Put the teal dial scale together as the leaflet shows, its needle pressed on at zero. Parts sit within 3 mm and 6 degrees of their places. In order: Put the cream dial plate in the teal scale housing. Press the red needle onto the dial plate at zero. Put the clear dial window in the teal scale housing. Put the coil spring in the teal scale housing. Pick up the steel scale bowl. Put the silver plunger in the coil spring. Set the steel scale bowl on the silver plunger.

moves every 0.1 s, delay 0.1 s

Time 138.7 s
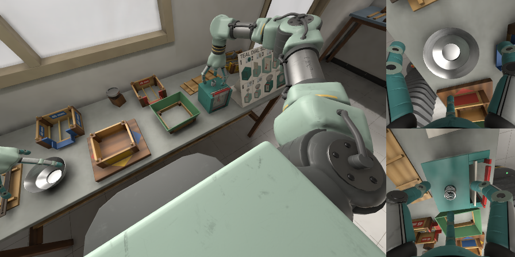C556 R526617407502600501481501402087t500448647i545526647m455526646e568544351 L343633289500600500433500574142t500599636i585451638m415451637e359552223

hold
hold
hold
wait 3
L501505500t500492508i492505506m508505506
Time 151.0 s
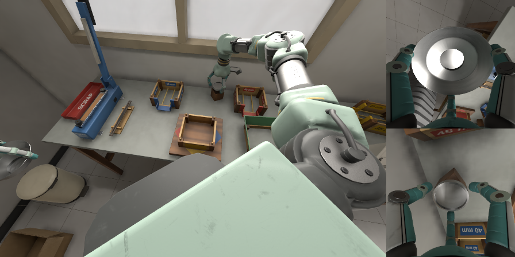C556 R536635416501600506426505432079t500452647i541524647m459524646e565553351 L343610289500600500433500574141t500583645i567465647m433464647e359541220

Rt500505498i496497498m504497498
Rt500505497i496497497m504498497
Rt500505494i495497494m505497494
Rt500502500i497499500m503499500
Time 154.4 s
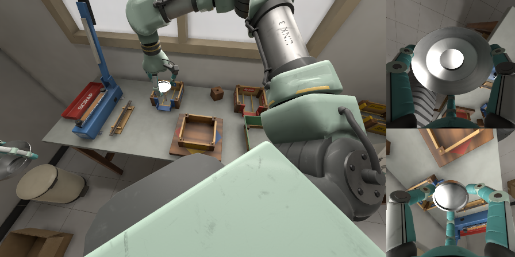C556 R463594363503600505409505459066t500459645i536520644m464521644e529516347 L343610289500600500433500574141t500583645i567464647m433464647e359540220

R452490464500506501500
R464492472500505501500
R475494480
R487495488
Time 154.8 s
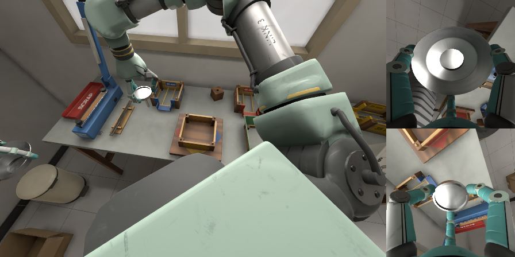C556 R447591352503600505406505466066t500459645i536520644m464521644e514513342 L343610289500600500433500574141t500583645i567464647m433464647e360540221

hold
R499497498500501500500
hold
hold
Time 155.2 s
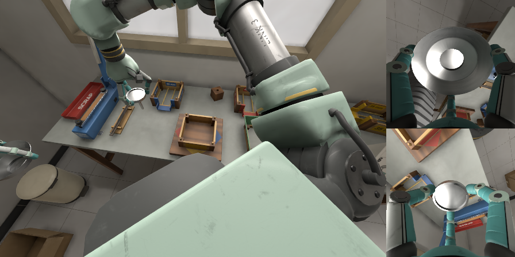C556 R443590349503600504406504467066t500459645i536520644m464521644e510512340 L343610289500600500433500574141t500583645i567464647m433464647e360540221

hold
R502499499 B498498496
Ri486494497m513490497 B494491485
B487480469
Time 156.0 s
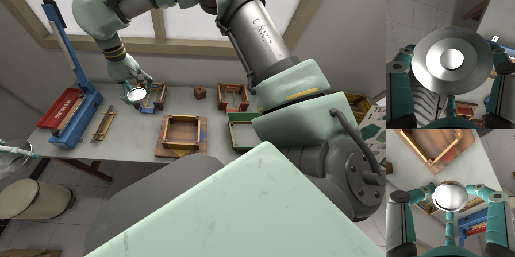C556 R445591349504600504405505468066t500459645i534521644m463520645e513512340 L345610290501600500433500574141t500583645i567464647m433464647e362540220

B466454425
B468456429
R497499498 B471462437
B477468449
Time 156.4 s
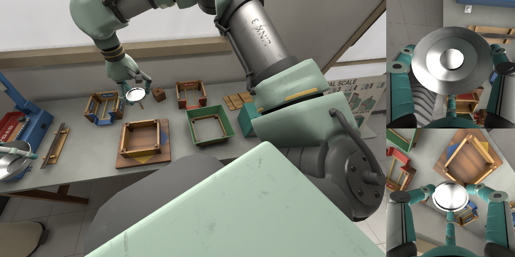C556 R443590348503600504405504468066t500459645i535520645m464520645e509512339 L343609289500600500433500574141t500583645i567464647m433464647e358540219

B484478464
B492488480
B497493489
B499488484
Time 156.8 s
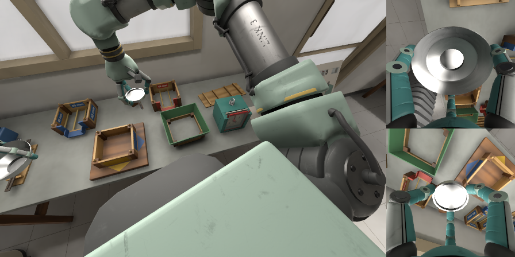C556 R442590349502600504405503468066t500459645i535520645m464520645e507512340 L342609289499600500433500574141t500583645i567464647m433464647e357540221

B497476469
L507495502 B494463452
B491452439
B489445430
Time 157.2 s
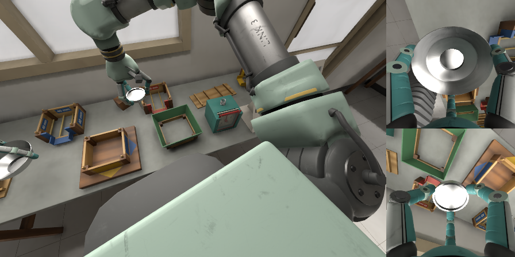C556 R445591349504600505406506468066t500459645i535520645m464520645e515512342 L345611290501600501433501574141t500583645i567464647m433464647e364540223

B488443426
B488444426
B489448431
B491454439
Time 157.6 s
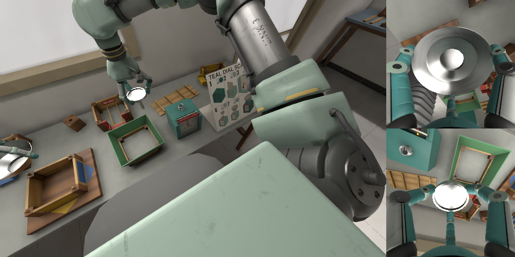C557 R443590348503600504405504468066t500459645i535520645m464520645e509512338 L343609289500600500433500574141t500583645i567464647m433464647e358540219

B493464451
B496475466
B498488483
hold
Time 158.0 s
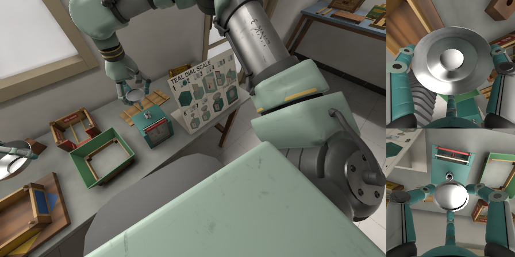C557 R442590348502600504405504468066t500459645i535520645m464520645e508512339 L343609289500600500433500574141t500583645i567464647m433464647e358540220

hold
hold
hold
hold
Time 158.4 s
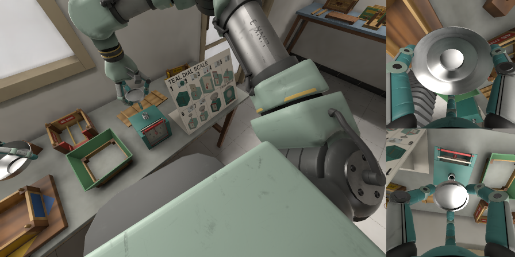C556 R443590349503600504406505468066t500459645i535520645m464520645e510512340 L343610289501600500433500574141t500583645i567464647m433464647e361540221

hold
hold
hold
hold
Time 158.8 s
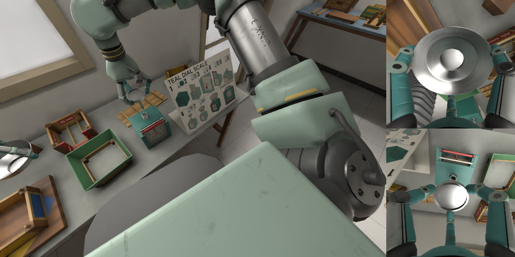C556 R443590349503600504405504468066t500459645i535520645m464520645e509512340 L343609289500600500433500574141t500583645i567464647m433464647e359540220

R501498499 L501498499
hold
hold
hold
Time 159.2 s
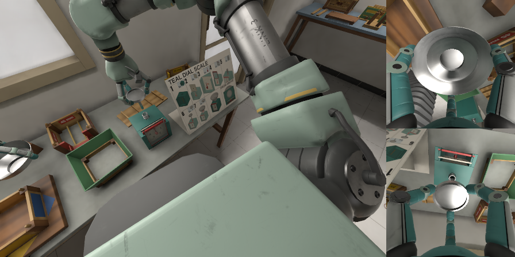C556 R443590349503600504405504468066t500459645i535520645m464520645e510512340 L344610290500600500433500574141t500583645i567464647m433464647e360540221

hold
hold
hold
hold
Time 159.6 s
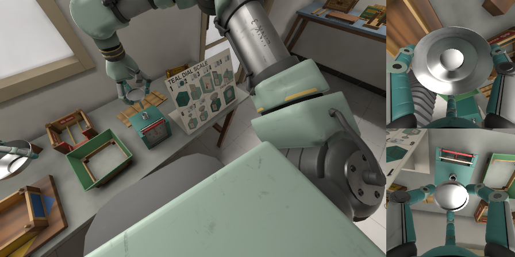C556 R443590349503600504405504468066t500459645i535520645m464520645e510512340 L344610290500600500433500574141t500583645i567464647m433464647e360540221

hold
R504499500i488492497
hold
hold
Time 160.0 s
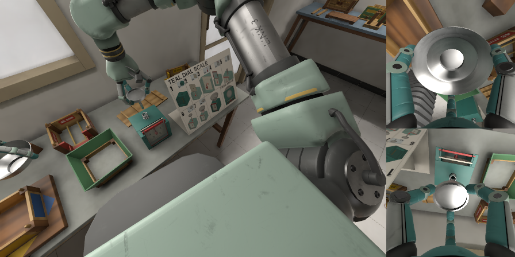C556 R443590349503600504405504468066t500459645i535520645m464520645e510512340 L344610290500600500433500574141t500583645i567464647m433464647e360540221

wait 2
R502501499
R502504499500500501500
R502510499499500501500
R502515499499500502500
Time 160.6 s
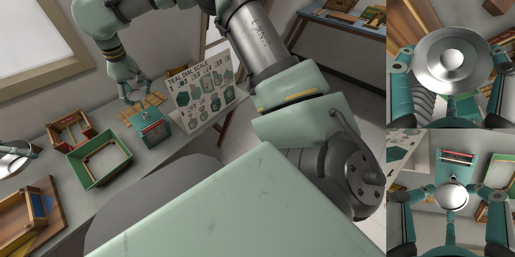C556 R444591349503600504405504468066t500459645i535520645m464520645e510513340 L344610290500600500433500574141t500583645i567464647m433464647e360540221

R502521499
R502525500499500502500
R501529499
R501529499
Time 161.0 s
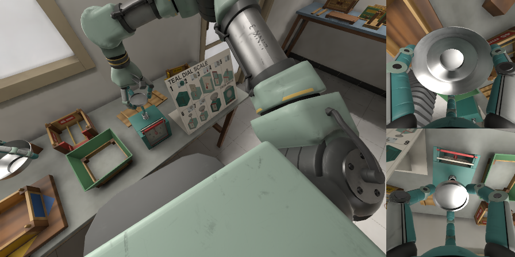C556 R444597349501600503405502468066t500459645i535520645m464520645e511516342 L344610290500600500433500574141t500583645i567464647m433464647e360540221

R501525499
R502519499
R502511499
hold
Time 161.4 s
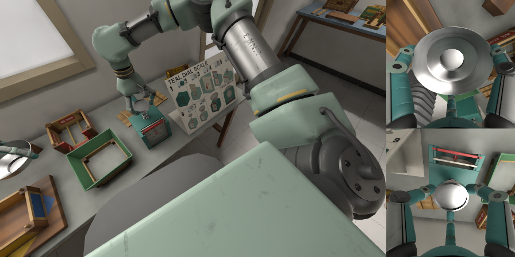C556 R443606349501600503405502468066t500459645i535520645m464520645e510522344 L344610290500600500433500574141t500583645i567464647m433464647e360540221

hold
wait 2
R501499500
R501501500
R501503500
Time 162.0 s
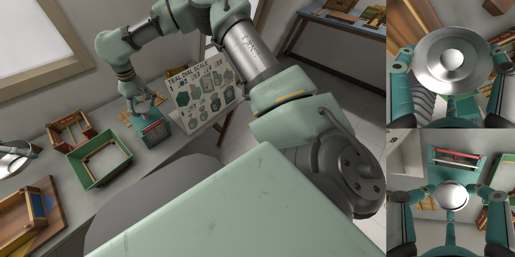C556 R444608349501600503405502468066t500459645i535520645m464520645e510523344 L344610290500600500433500574141t500583645i567464647m433464647e360540221

R502505499
R502506499
R502506499
R502506499i488494498m514490496
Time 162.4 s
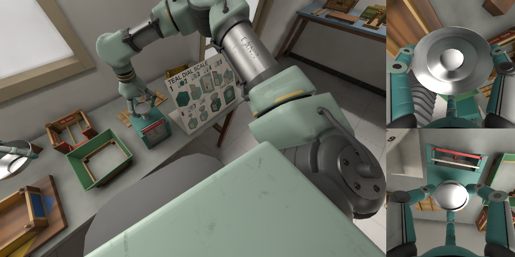C556 R443609349501600503405501468066t500459645i535520645m464520645e510524345 L344610290500600500433500574141t500583645i567464647m433464647e360540221

R502506499
hold
hold
hold
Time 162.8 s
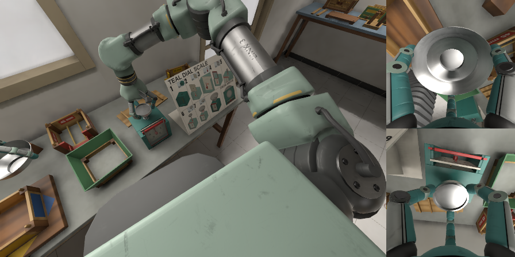C556 R443612349501600503405501468066t500459645i535520645m464520645e509526345 L344610290500600500433500574141t500583645i567464647m433464647e360540221

hold
R502501500
R502505500
R501509500
R501511500t500508498i491494498m511493497
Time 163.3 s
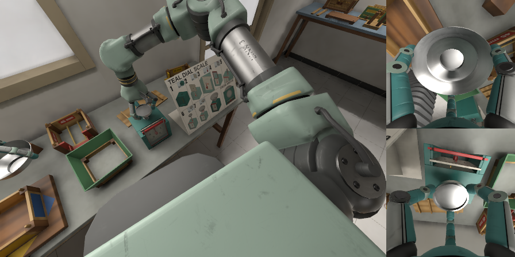C556 R444613349501600503405501468066t500459645i535520645m464520645e509527345 L344610290500600500433500574141t500583645i567464647m433464647e360540221

R501510500t500503499i497498499m504498499
R502507499t500499501i501500501m499500501
R502504499t500498502i502501501m498501502
R502501499t500497502i502502501m497501502
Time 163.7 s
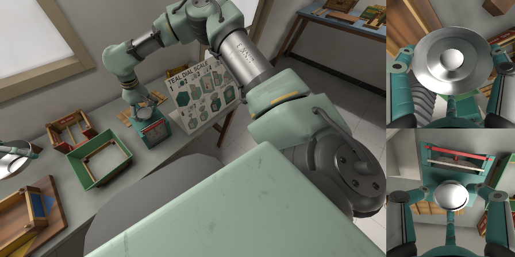C556 R443616349501600503405501468070t500457645i537521646m463521645e509529345 L344610290500600500433500574141t500583645i567464647m433464647e360540221

Rt500496501i503502501m497502501
Rt500493500i506504500m494504500
Rt500493500i506504500
hold
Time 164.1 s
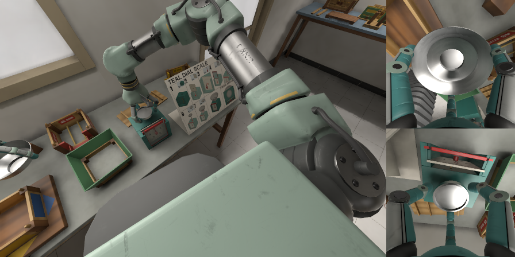C556 R443617349501600503405502468081t500451647i541524647m458524647e508529346 L344610290500600500433500574141t500583645i567464647m433464647e360540221

Rm498501500
L505498501
L510497504
R502496500i501500500 L520497510501501501500
R502493500 L531496517
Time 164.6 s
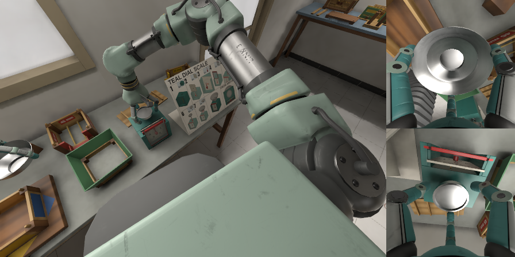C556 R443617349501600503405502468087t500448647i544526646m456526647e509529346 L344610290500600500433500574141t500583645i567464647m433464647e360540221

R506488500e503492499 L543495524501502501500
R513482499499500501500e511487501 L554493530501503501500
R525478499499499503500 L560491534501503500500
R537475498498498505500 L564489536501503500500
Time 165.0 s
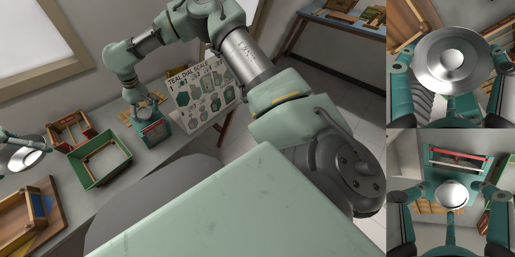C556 R445614349500600503405501468087t500448647i545526646m456526647e510527346 L355609297499600501434499575141t500583645i567464647m433464647e361540226

R550475498498497506500 L564487537501503499500
R560476497498496507500 L564485537500503499500
R566479497500496506500 L564484538500503498500
R568480498501496504500 L563483538500504498500
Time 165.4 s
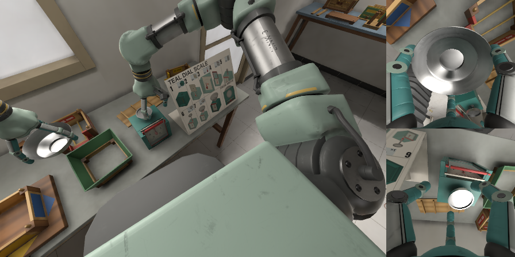C556 R457607348495600501406495465087t500448647i545526646m456526647e527521349 L375606308500600502437498577141t500583645i567464647m433464647e364538238

R568481501502497501500 L563483538500504498500
R567481505502499498500 L562484537500504498500
R563483509501502495500 L562485537500504498500
R556484512499504493500 L563487537500505499500
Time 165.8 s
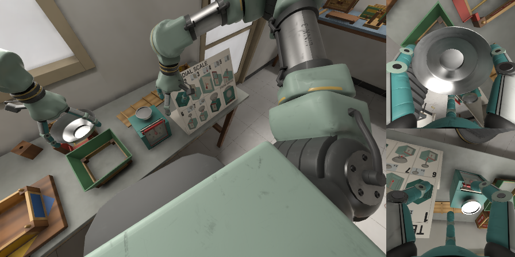C556 R478601349491600502408493462087t500448647i545526646m456526647e550518348 L394601320502600501440500580141t500583645i567464647m433464647e371536253

R546487512498505493500 L563490536499505499500
R533489511497505494500 L563494536500505500500
R522493508 L563498536500505500500
L564502535500505501500
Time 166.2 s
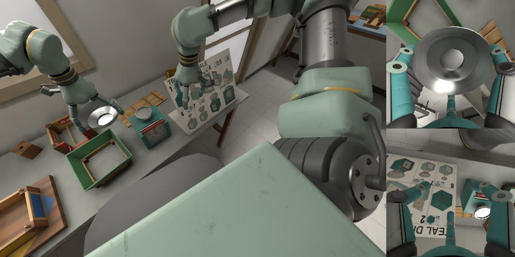C556 R494597353498600501406498466087t500448647i545526646m456526647e563516346 L414598332503600500444501583141t500583645i567464647m433464647e382534268

L561504532500505501500
L556505529500505502500
L546505523501504502500
L534504517501504501500
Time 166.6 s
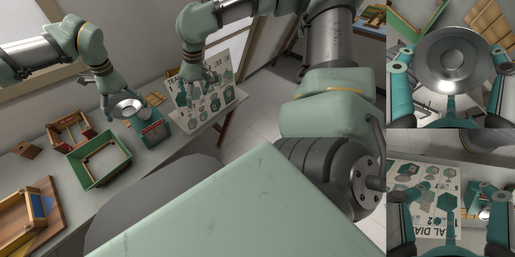C556 R497596354499600500405499468087t500448647i545526646m456526647e564516345 L433599343501600500449501586141t500583645i567464647m433464647e398535282

L522503510
L511501504
hold
hold
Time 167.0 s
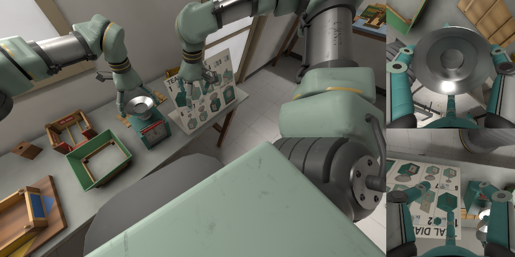C556 R497596354500600500405500468087t500448647i545526646m456526647e564516345 L442601348500600500452500588141t500583645i567464647m433464647e406536287

hold
L500498498500500501500
hold
hold
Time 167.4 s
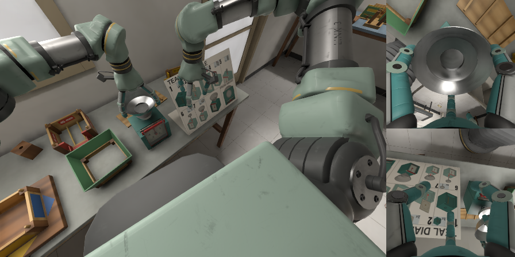C556 R497596354500600500405500468087t500448647i545526646m456526647e564516345 L443601348500600500452500588141t500583645i567464647m433464647e407536287

hold
hold
R499498498 L499498498
R498498497 L498498498
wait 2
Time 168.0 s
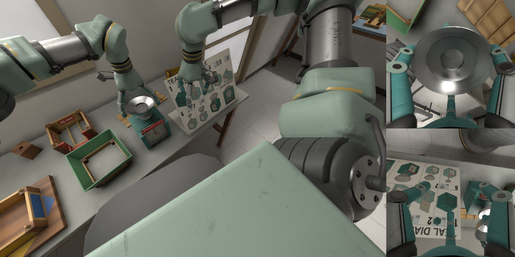C556 R497596354500600500405500468087t500448647i545526646m456526647e564516345 L443601348500600500452500588141t500583645i567464647m433464647e407536287

hold
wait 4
L500500497
L501503496500500499500
L501507495
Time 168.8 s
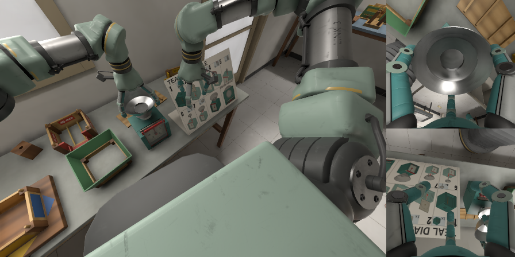C556 R496596354500600500405500468087t500448647i545526646m456526647e564516345 L442601348500600500452500588141t500583645i567464647m433464647e407536287

L501510495500500498500
L501511495
L500510496
L500508497
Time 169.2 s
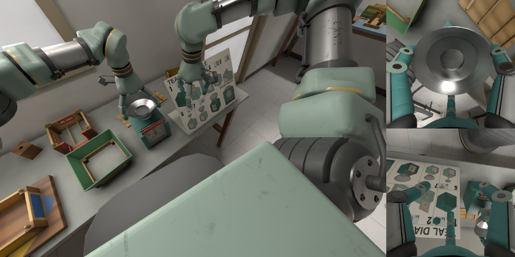C556 R496596354500600500405500468087t500448647i545526646m456526647e564516345 L443605347501600500452501588141t500583645i567464647m433464647e406538287

L500506498
hold
hold
hold
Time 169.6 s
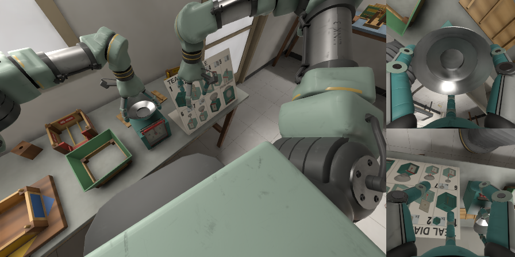C556 R497596354500600500405500468087t500448647i545526646m456526647e564516345 L443607347501600500452501588141t500583645i567464647m433464647e405540287

hold
Lt500494502i496504501m504504501
Lt500499500i500500501m500500501
Lt500502500i501499500m499499500
Lt500503500i502499501m498499501
Lt500503499i503499500m497499500
Lt500506497i507496497m493496497
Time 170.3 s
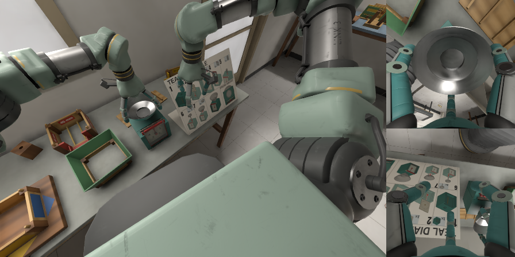C556 R496596354500600500405500468087t500448647i545526646m456526647e564516345 L443607347501600500452501588142t500586645i570462647m431462647e405540287

Lt500512491i513491490m487491490
Li512491490m487491490
Lt500506495i509493492m491493492
Li504496496
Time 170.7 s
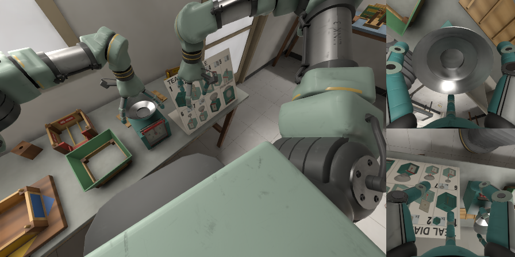C556 R496596354500600500405500468087t500448647i545526646m456526647e564516345 L443607347501600500452501588142t500597637i581455640m419455640e405540287

hold
Lt500499500
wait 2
L499497498
L499494498
L500487497
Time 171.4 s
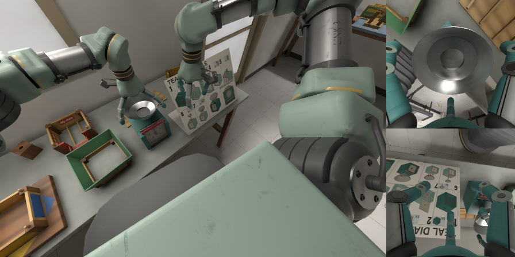C556 R496596354500600500405500468087t500448647i545526646m456526647e564516345 L443607347501600500452501588142t500598636i585451636m415451636e405540287

L500479494
L501472487
L500468477
L501467464
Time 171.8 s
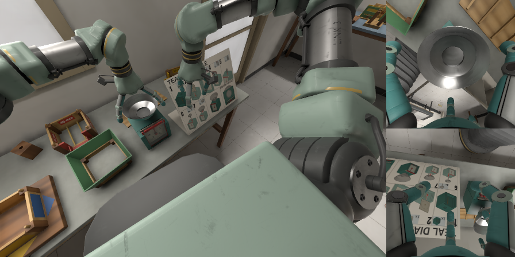C556 R496596354500600500405500468087t500448647i545526646m456526647e564516345 L443602346501600500452501588142t500598636i585451636m415451636e405536286

L501469452
L502471443
L502474437
L503476437500500500500
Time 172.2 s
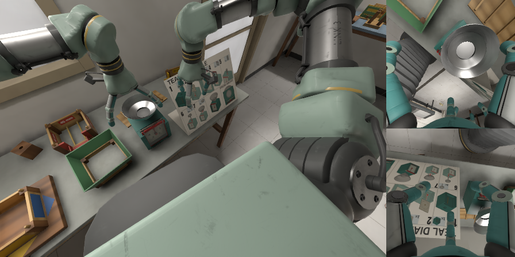C556 R496596354500600500405500468087t500448647i545526646m456526647e564516345 L443592334501600500452500588142t500598636i585451636m415451636e397529280

L502479442
L502482452
L501487463
L501491476
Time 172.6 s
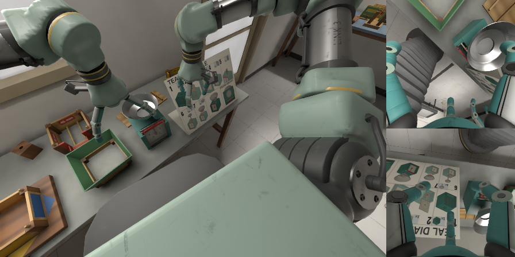C556 R497596354500600500405500468087t500448647i545526646m456526647e564516345 L444585316501600501452500588142t500598636i585451636m415451636e388525272

hold
L500497494
hold
hold
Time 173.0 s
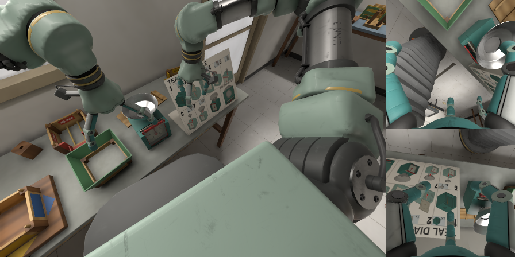C556 R497596354500600500405500468087t500448647i545526646m456526647e564516345 L445584310501600500452500588142t500598636i585451636m415451636e386523269

hold
hold
hold
hold
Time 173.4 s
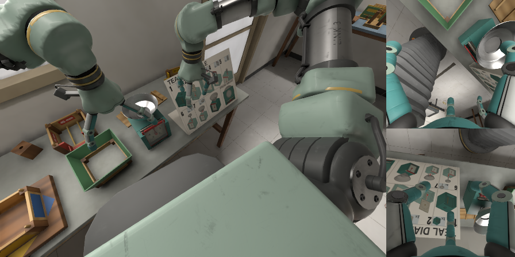C556 R497596354500600500405500468087t500448647i545526646m456526647e564516345 L445583310501600500452500588142t500598636i585451636m415451636e386523269

hold
hold
hold
hold
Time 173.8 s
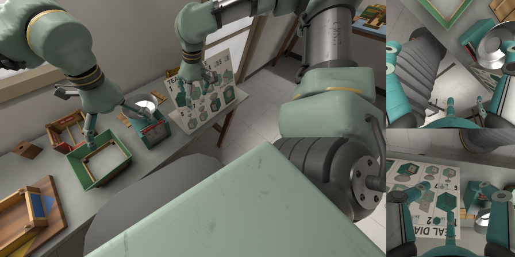C556 R497596354500600500405500468087t500448647i545526646m456526647e564516345 L445583310501600500452500588142t500598636i585451636m415451636e386523269

done
